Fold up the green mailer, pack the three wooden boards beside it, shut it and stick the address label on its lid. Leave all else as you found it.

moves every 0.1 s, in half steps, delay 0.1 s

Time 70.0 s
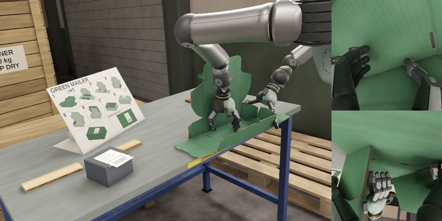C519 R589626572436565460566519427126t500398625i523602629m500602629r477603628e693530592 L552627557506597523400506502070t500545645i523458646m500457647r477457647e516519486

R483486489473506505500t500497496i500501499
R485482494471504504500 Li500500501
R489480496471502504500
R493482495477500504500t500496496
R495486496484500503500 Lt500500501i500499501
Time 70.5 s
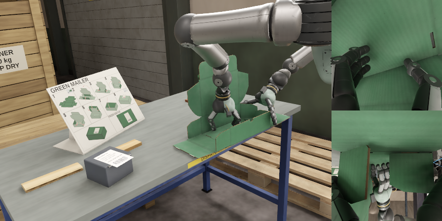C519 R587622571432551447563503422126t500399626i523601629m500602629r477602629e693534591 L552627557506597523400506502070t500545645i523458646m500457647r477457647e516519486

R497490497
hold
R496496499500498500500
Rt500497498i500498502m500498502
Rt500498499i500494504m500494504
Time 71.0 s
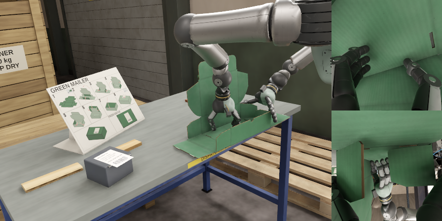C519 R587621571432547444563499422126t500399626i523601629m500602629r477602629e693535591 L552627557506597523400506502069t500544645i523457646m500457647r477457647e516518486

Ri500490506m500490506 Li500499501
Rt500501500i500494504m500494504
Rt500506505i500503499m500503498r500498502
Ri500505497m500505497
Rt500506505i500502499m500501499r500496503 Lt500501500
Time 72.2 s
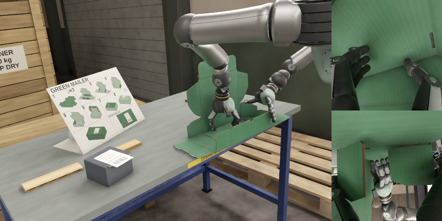C519 R587621571432547444563499422126t500401627i523597633m500597632r477598631e693535591 L552627557506597523400506502069t500545645i523457646m500457647r477457647e516519486

R496500488502504501500
R496500482502506501500i500499500
R497500484502504501500t500501501i500499501
hold
hold
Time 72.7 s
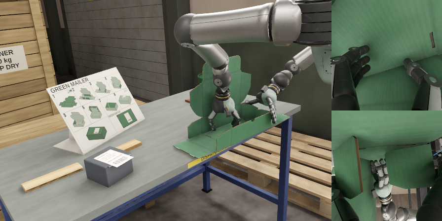C519 R587621569430547447560499420126t500399626i523596634m500597632r477598631e695535591 L552627557506597523400506502069t500545645i523458646m500457647r477457647e516519486

Rt500499499i500502498r500498501 Li500497501
Ri500498500r500494503
Ri500494503r500494503
Ri500497501r500494503
Ri500496502r500500501 Li500497502
Ri500497502r500501500
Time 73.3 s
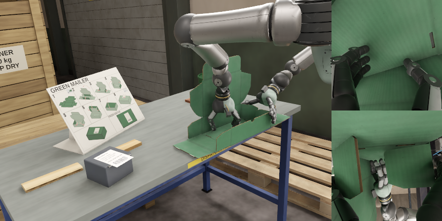C519 R587621569430547447560499420126t500398625i523592635m500597632r477593634e695535591 L552627557506597523400506502069t500544645i523457646m500457647r477457647e516519486

Rt500502502i500500499m500498501r500497502
Rt500503503i500500499m500497502r500493504
Ri500501500
Rm500499500 Li500496501
R495498496502500501500r500497502
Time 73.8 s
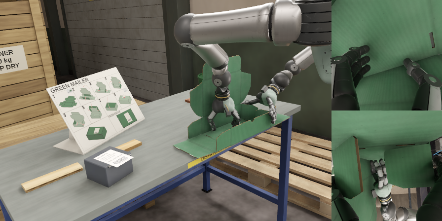C519 R587621569430547447560499420126t500398625i523592635m500594633r477592635e695535591 L552627557507597522400506502069t500544645i523457647m500457647r477457647e516519485

Rm500501500 Lt500502501
Rm500502499
Rt500503503 Li500496500
Rm500499501
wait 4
Rt500501501r500499501
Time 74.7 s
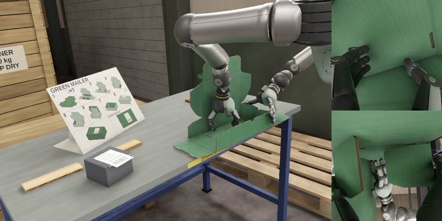C519 R587621569429547447560499420126t500398626i523592636m500595633r477592635e695535591 L552627557506597523400506502069t500544645i523457646m500457647r477457647e516518486

Rt500500499m500500499r500500501
Rt500504503i500494503m500499500r500497501
Rr500496502 Lt500503501
R495500496t500504504
Rr500498501 Li500496501
hold
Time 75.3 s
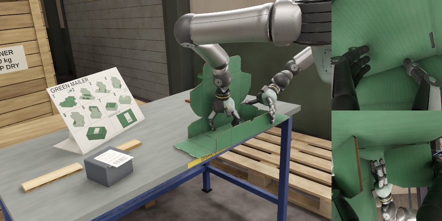C519 R587621569429547447560499420126t500399626i523587638m500594633r477591635e695535591 L552627557506597523400505501069t500544645i523457646m500457647r477457647e516518486

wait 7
Ri500499501
Lt500503500
hold
Rr500499501
hold
hold
Lt500503501
hold
hold
Li500495502
hold
hold
hold
hold
R491500496 Li500494501
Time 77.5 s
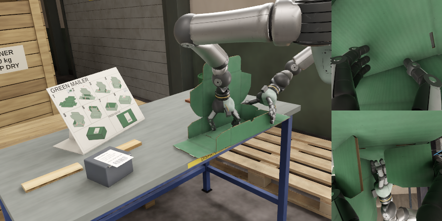C519 R587621569429547447560499420126t500399626i523588638m500594633r477591635e696535591 L552627557507597522400506502069t500545645i523457647m500457647r477457647e516519485

R486500497t500503502
R486500497t500501501i500499500r500499500 Li500494500
R486500497i500498501m500498501
Rt500503504i500496503m500497502r500498502
Rt500504504i500495503m500498501r500500501
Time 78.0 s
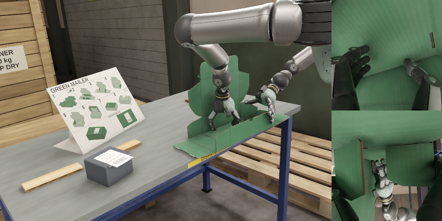C519 R586621570429547447559499419126t500398625i523589637m500593634r477591635e695535591 L552627557506597523400506501070t500545645i523457647m500457647r477457647e516519486

Rt500505504m500499501
hold
hold
R493500495
R494500498 L501514496i500494501
R494500498 L504494491
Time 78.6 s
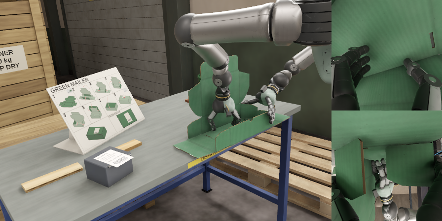C519 R586621570429547447559499420126t500399626i523589637m500594634r477591635e695535591 L552627557506597523400506501070t500545645i523457647m500457647r477457647e516519486

L507470481503506497500
Rm500497502r500498501e493500502 L502448471509522499500t500501500i500501500e475460463
Ri500495503 L493438461513540500500i500499499m500502500r500502500
Rm500498501 L482446457515556499500t500496499i500503499m500505500r500505500
L474460456517566500500t500492499i500506499
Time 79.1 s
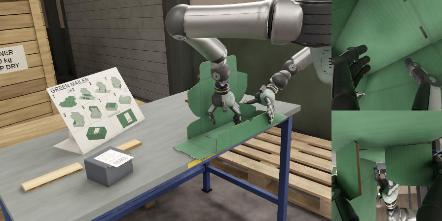C519 R586621570430547447560499420126t500401627i523587639m500592635r477590636e694535591 L551616550513595528404505529070t500546645i523453647m500459647r477459647e508509473

L471466457519570501500t500489500i500510500m500505500r500505500
L469468458519568501500t500489500i500511500m500506500r500506500e477474431
L459470455518562496500t500489500i500512500m500508500r500508500
R500500500500498500500 L449476447519550490500t500495500i500510500m500505500r500505500e476506410
R497500501500496500500 L428488435518530479500t500495500i500505500m500505500r500505500e477534389
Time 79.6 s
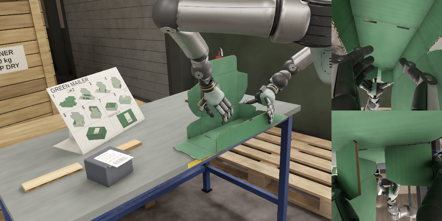C519 R585621570430547446560499420126t500401627i523587639m500591635r477590636e694535591 L541607538533589531437496578047t500533645i523468647m500468647r477468647e501505451

R497498501502494501500 L411498428517514472500t500499500i500499500m500501500r500501500e484534389
R498498499502494501500 L421502436512506473500t500493498i500502499m500504499r500504499e492530418
R497498501502494501500 L444500456510504480500t500498500i500502500m500502500r500501500e498532448
R501500503 L472502477504502489500t500496500i500502500m500502500r500502500
R501500503499496502500t500502502m500499501r500499501 Lt500491498i500505499m500505499r500505499
